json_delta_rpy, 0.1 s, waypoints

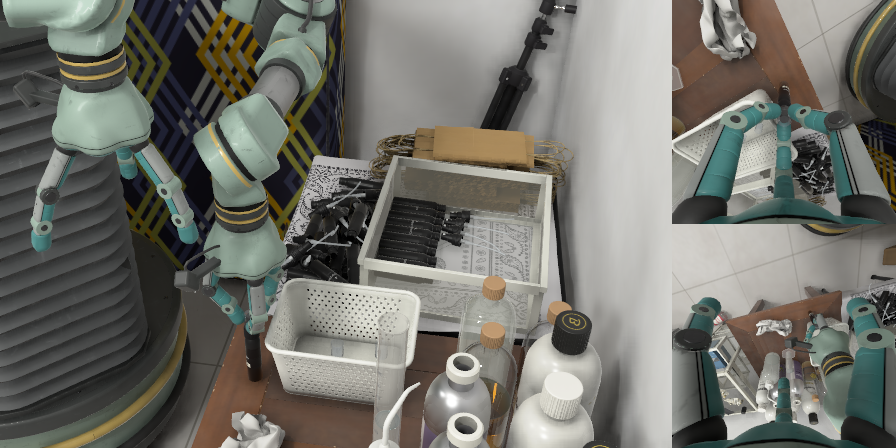R 521 33 751, 0 0 -100, 0 100 0, 142, tips 0 -82 147, 71 41 147, -71 41 147. L 543 163 551, 0 0 -100, -70 -71 0, 11, tips 0 14 146, 12 -6 146, -12 -7 146. Camera 1201 -183 1237, -65 47 -60, 58 81 1

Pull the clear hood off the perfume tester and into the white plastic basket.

{"right": {"position": {"x": 4.1, "y": -2.7, "z": -10.0}, "rotation": {"roll": 4.9, "pitch": 4.3, "yaw": -6.6}, "grip": 0.83, "thumb": {"thumb_x": 0.0, "thumb_y": 15.2, "thumb_z": -0.6}, "index": {"index_x": -14.3, "index_y": -8.0, "index_z": -0.5}, "middle": {"middle_x": 14.3, "middle_y": -7.9, "middle_z": -0.5}}, "left": {"position": {"x": -0.1, "y": 0.2, "z": 50.0}, "rotation": {"roll": 0.1, "pitch": -0.2, "yaw": 0.7}, "grip": 0.00, "thumb": {"thumb_x": 0.0, "thumb_y": -11.1, "thumb_z": -5.4}, "index": {"index_x": -16.4, "index_y": 8.2, "index_z": -10.2}, "middle": {"middle_x": 16.5, "middle_y": 9.0, "middle_z": -10.4}}}
